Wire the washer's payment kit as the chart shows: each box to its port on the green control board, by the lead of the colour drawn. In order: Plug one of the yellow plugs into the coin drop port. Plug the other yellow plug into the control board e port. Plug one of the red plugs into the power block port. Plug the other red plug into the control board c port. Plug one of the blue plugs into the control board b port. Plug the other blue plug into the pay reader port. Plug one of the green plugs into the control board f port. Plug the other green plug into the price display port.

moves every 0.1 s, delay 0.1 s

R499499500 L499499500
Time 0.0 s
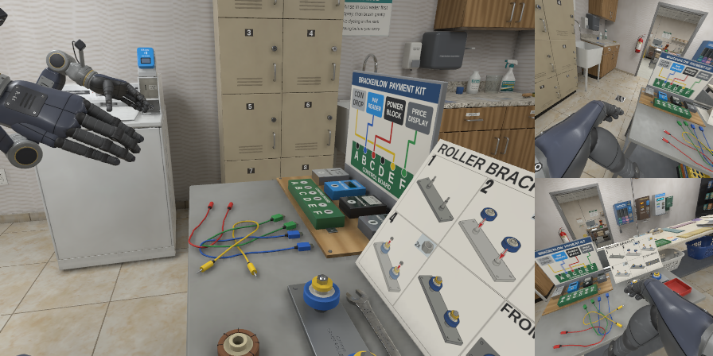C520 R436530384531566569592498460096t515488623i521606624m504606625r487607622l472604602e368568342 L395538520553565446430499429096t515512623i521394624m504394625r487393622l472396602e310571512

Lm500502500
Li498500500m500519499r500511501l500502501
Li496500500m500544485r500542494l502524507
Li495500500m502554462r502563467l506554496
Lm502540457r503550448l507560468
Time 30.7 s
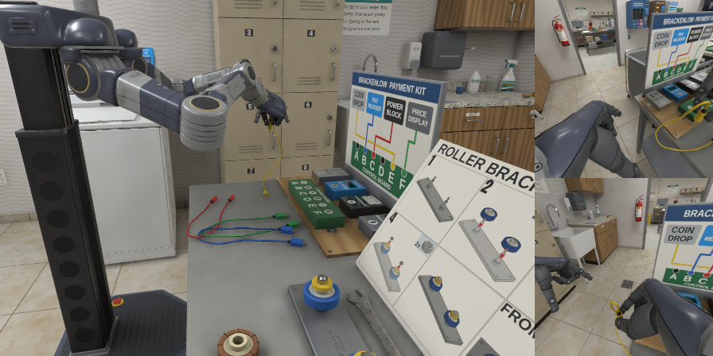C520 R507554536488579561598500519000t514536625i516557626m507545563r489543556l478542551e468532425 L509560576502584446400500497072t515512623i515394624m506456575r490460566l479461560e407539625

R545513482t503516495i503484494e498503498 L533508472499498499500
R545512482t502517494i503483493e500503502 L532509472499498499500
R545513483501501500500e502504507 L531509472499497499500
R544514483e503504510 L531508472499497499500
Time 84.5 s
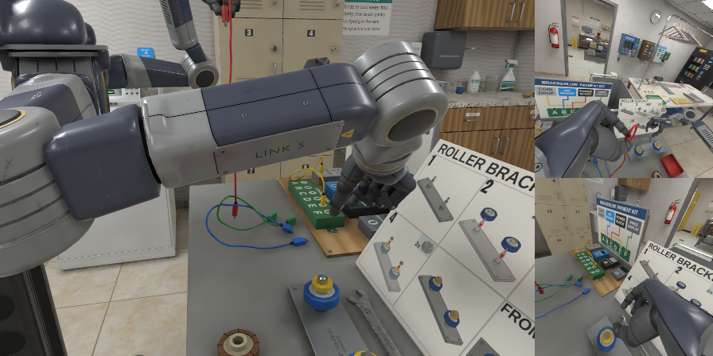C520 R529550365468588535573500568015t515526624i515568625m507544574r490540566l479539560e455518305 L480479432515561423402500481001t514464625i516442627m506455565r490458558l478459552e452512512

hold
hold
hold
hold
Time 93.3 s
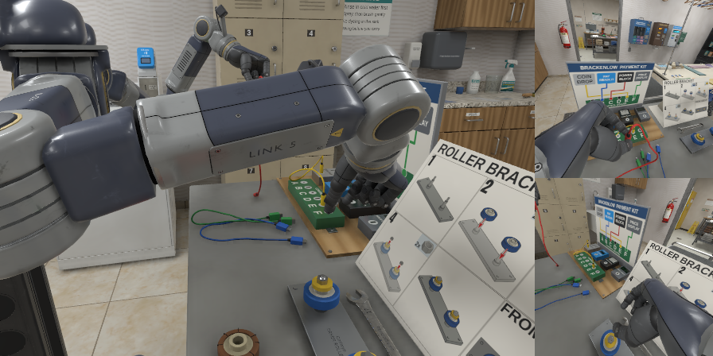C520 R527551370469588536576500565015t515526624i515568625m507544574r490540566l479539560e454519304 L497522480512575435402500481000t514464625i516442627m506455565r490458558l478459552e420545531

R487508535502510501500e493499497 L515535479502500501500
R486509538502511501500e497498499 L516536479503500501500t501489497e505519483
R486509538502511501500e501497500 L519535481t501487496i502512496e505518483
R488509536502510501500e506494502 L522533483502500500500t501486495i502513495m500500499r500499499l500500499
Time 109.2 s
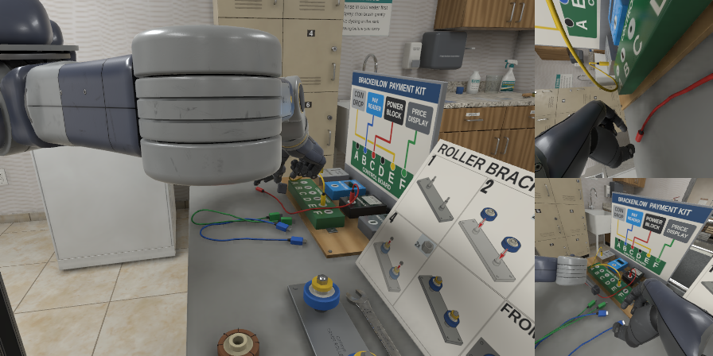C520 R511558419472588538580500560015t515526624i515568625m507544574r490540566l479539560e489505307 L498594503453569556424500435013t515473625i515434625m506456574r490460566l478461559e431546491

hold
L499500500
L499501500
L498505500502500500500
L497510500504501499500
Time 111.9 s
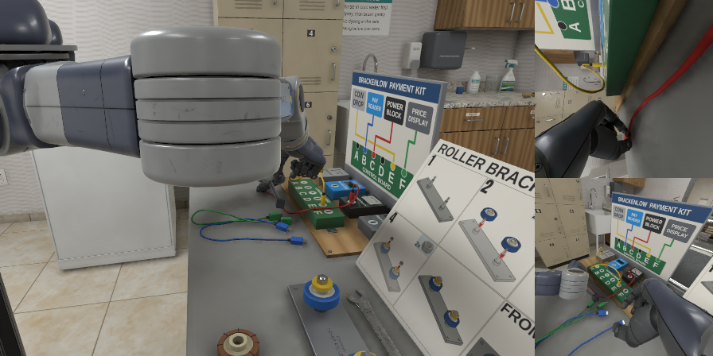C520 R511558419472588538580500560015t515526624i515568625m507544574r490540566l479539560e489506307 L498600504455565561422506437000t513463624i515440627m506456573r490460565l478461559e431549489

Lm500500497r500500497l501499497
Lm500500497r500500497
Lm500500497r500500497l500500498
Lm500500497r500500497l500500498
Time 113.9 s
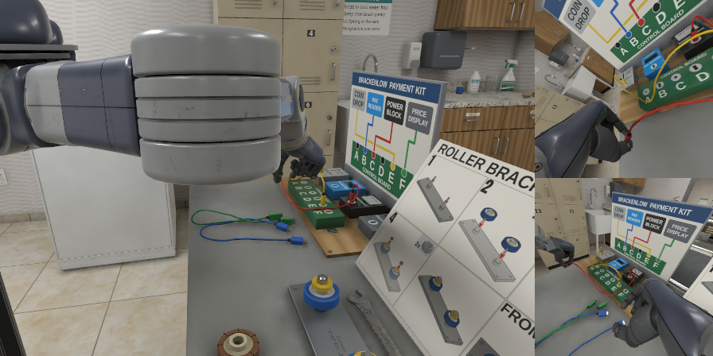C520 R511558420472588538580500560015t515526624i515568625m507544574r490540566l479539560e489505307 L498579502498599511414504449000t514464625i516442627m507456565r490458558l478459552e404552505

L502484499481511491500t501490497
L502485498480511492500t501489497i502512496m500500499
L502484498479512493500t501490497i502511496
L503485498480512494500i502511497
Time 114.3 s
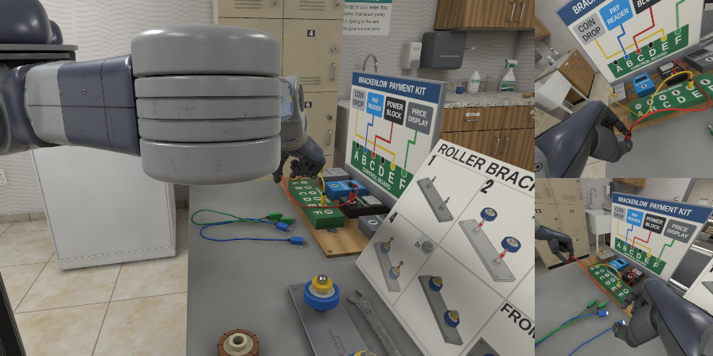C520 R511558420472588538580500560015t515526624i515568625m507544574r490540566l479539560e489506307 L500572500510598481407502463000t514464624i516442627m507456565r490458558l478459552e398553506

L503487498482510495500i501510497
L502490497485508497500t501491497i501510497m500500501
L501492498489506498500
L500494498493504498500l501500501
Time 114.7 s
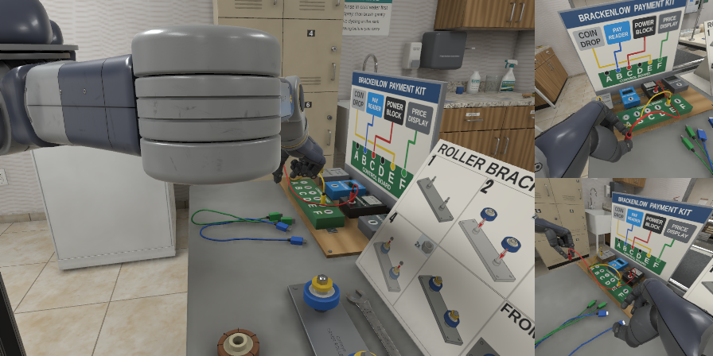C520 R511558420472588538580500560015t515526624i515568625m507544574r490540566l479539560e489505307 L502566498511588454403500478000t514464624i516442627m507456564r490458558l478459552e400553505

L500497499
L499499499499500500500
hold
L499499500
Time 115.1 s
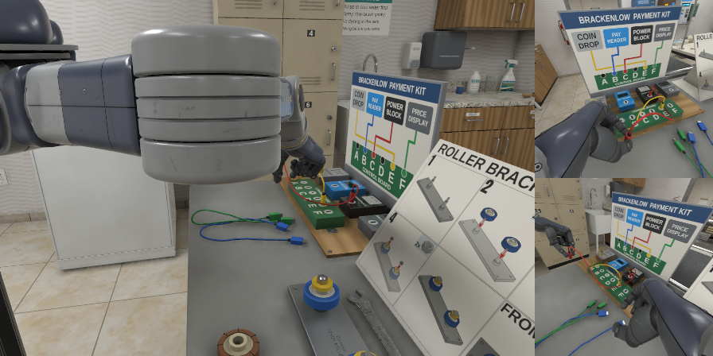C520 R511558420472588538580500560015t515526624i515568625m507544574r490540566l479539560e489505307 L502565497510585448402500481001t514464624i516442627m507456565r490458558l479459553e401553505

R500500500 L500500500
R504501502501502500500 L506499497499500500500
R508504506501504501500 L514499493498500500500
R516508511502508502500 L527498488496500500500
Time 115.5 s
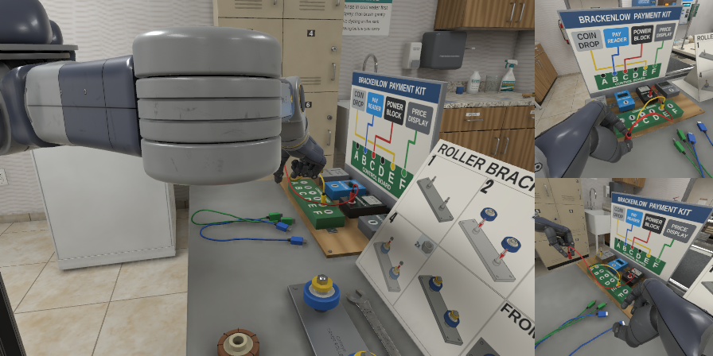C520 R511559420472588539581499559015t515526624i515568625m507544574r490540566l479539560e490506307 L503564497510584447402500481001t514464624i516442627m507456565r490458558l479459553e402553505

R524510514503511502500 L537497484494500499500e531487496
R527512517504513502500 L543497481493500499500t501490497e536484493
R528513518504514502500 L544497480492499499500t501488496i502512496m500500499r500500499l500500499e539484489
R527512517504513501500 L544497480492499499500t500487496i502513496
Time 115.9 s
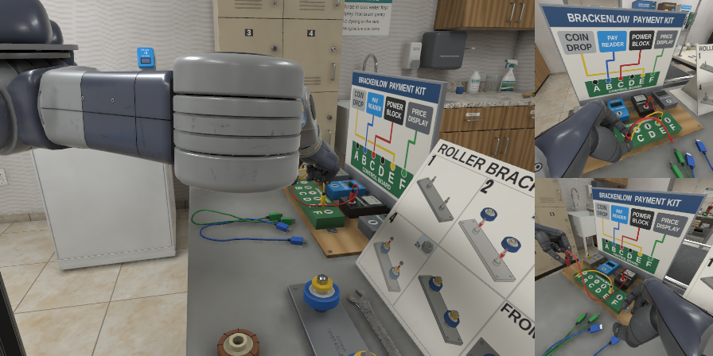C520 R521563426476585546589500546015t515526624i515568625m507544574r490540566l479539560e494510313 L518564490510580440402499482001t514464624i516442627m507456565r490458558l479459553e414548503

R525510516503512501500e509515519 L540500482493500499500t501485495i503514495m500500498r500499498
R519508513503510500500e507512517 L531507486495500499500t502484495i503516494l500500499
R512505508502507500500 L520515491497499499500t502483495i503518494
R505502504 L508522496i502517494
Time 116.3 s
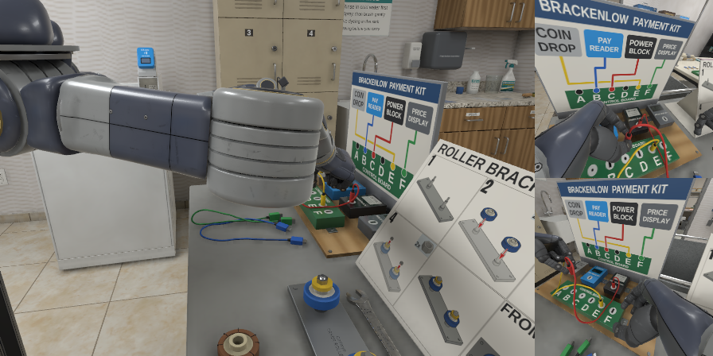C520 R533568433483583554595500530015t515526624i515568625m507544574r490540566l479539560e498516321 L536564482510573432402497482000t513464624i517443627m507455563r490457556l478459551e430541496

L500527499t502486496i502515495m500499500
L495525499t502491497i501511496
L493521498t502492498i501510497m500500501
L490516498t502491497r500500501l501500501
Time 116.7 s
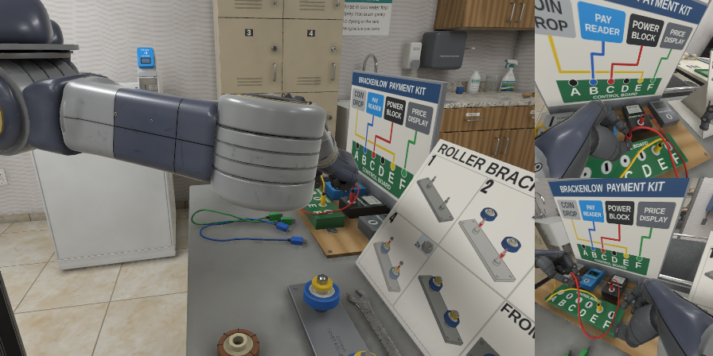C520 R535569435484582555596500527015t515526624i515568625m507544574r490540566l479539560e499517323 L538575481511572431402497481000t513464625i517442627m507455563r490457556l478459551e431545492

L489512498m500501501r500501501
L491508498m500500501r500501501
L493505499t502492498i501512496
hold
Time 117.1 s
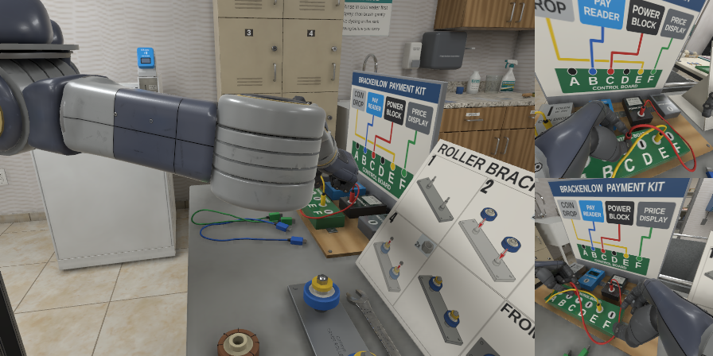C520 R535569435484582555596500527015t515526624i515568625m507544574r490540566l479539560e498517323 L534581480511572432402497481000t513464624i516442627m507456564r490458557l479459552e427550492

L498500499
hold
hold
hold
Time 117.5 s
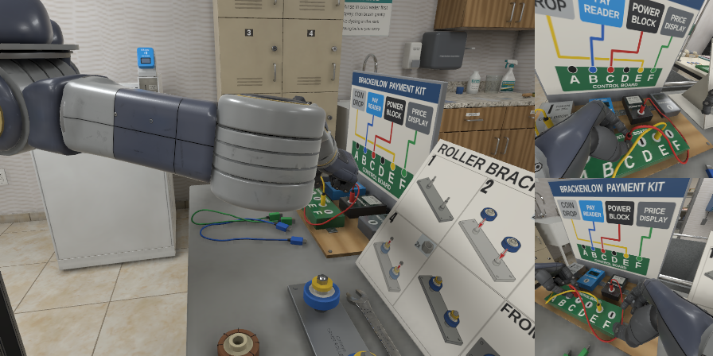C520 R535569434484582555596500527015t515526624i515568625m507544574r490540566l479539560e498517323 L534582480511572432402497481001t514465625i516443626m507455565r490458557l479459552e426551492

hold
hold
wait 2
R494499500 L498499499
R488499500
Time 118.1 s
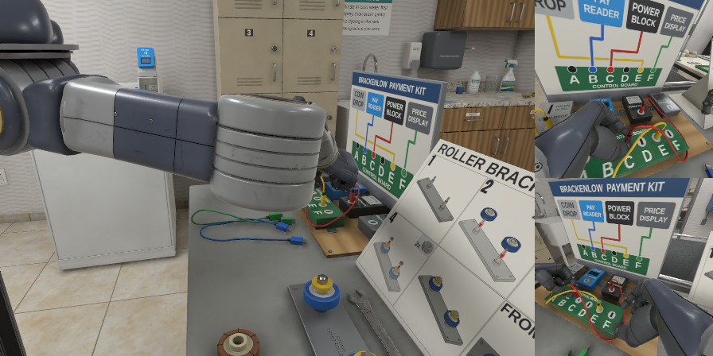C520 R534569434484582555596500527015t515526624i515568625m507544574r490540566l479539560e499517323 L534582480511572432402497481001t514465625i516443626m507455565r490458557l479459552e426551492

R481499500
R474499500
R466500500e498509497
R462500501e499508499
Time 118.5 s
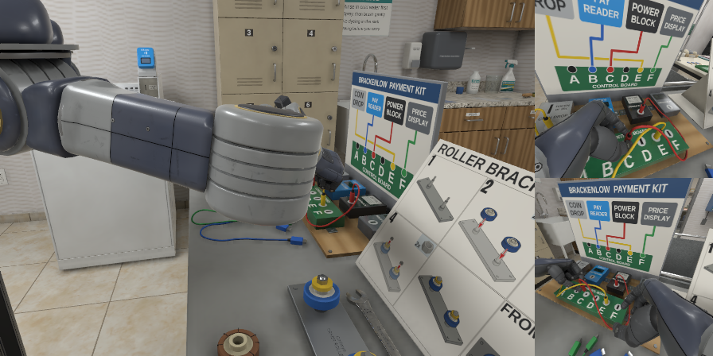C520 R525568435484582555596500527015t515526624i515568625m507544574r490540566l479539560e498519321 L533582480511572432402497481001t514465625i516443626m507455565r490458557l479459552e426551492

R464500501e500506501
R470500500500500500500
R478500500
R486500500
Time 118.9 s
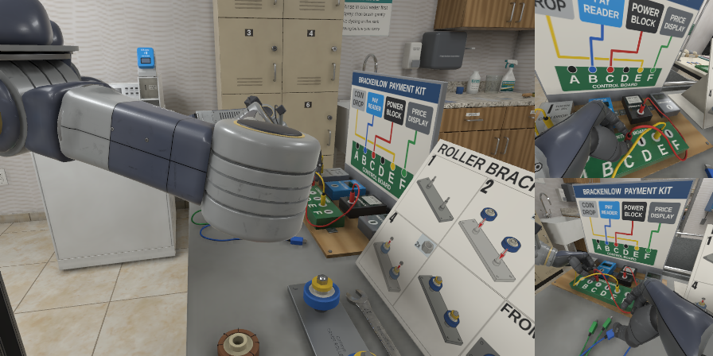C520 R511569435485582555596500527015t515526624i515568625m507544574r490540566l479539560e497523321 L533582480511572432402497481001t514465625i516443626m507455565r490458557l479459552e426551492

R492499500
hold
hold
hold
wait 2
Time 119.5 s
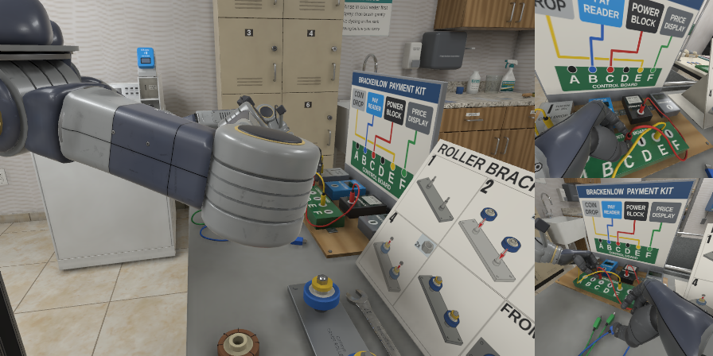C520 R509568435484582555596500527015t515526624i515568625m507544574r490540566l479539560e497524321 L533582480511572432402497481001t514465625i516443626m507455565r490458557l479459552e426551492

R499500499
hold
R499500500
R499500500
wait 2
Re497513500
Re494526500
Re491533501
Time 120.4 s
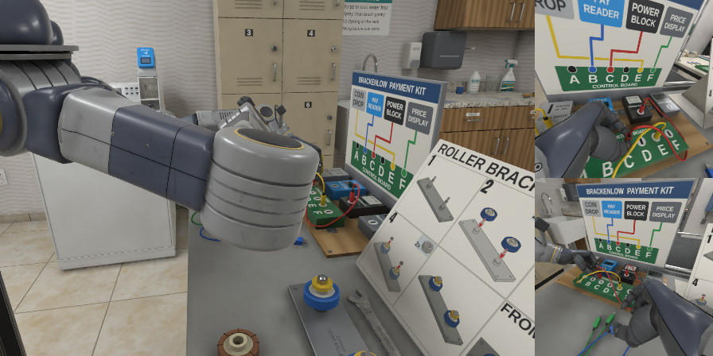C520 R509569435484582555596500527015t515526624i515568625m507544574r490540566l479539560e496526321 L533582480511572432402497481001t514465625i516443626m507455565r490458557l479459552e426551492

Re490533503
Re489532504
Re490526505
hold
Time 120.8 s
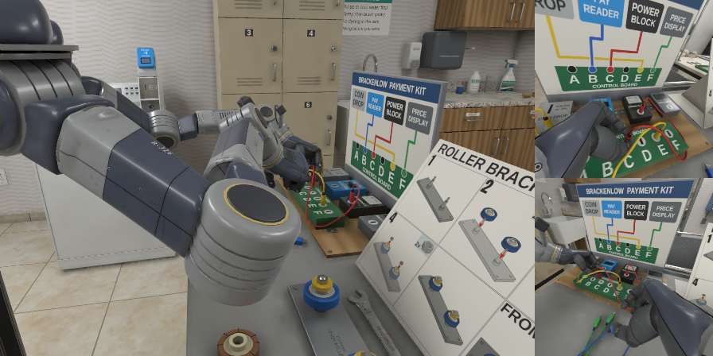C520 R509569435484582555596500527015t515526624i515568625m507544574r490540566l479539560e492541322 L533582480511572432402497481001t514465625i516443626m507455565r490458557l479459552e426551492

hold
hold
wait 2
L500501500499500501500
L500503500499500502500
